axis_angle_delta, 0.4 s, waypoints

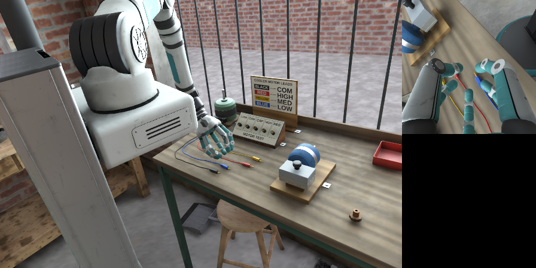R 417 193 80, 8 -65 -75, -12 74 -66, 47, tips 0 -31 147, 30 -10 147, 19 26 147, -19 26 147, -30 -10 147. Base. Camera -92 -560 663, 43 77 -48, 82 -56 -15

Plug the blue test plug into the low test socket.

position: 0.1 0.3 -2.5; rotation: 0.25 -0.97 0.00 1.0; thumb: 0.0 0.0 0.0; index: 0.0 0.0 0.0; middle: 0.0 0.0 0.0; ring: 0.0 0.0 0.0; little: 0.0 0.0 0.0
